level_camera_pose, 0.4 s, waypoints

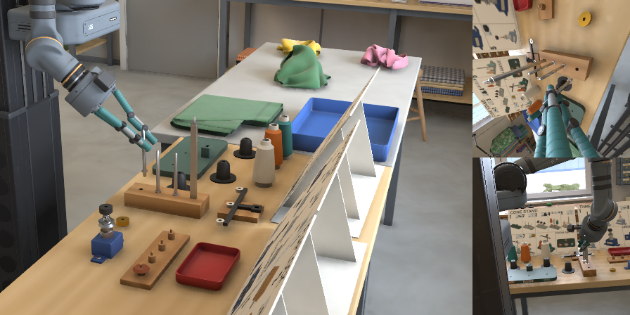R -179 548 1433, 73 68 -4, -62 63 -47, 13. Base. Camera 682, 1 37 93, 100 -3 0
R455637608573568496438563453013 B500500500

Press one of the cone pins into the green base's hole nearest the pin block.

R463641638570568520456564436000
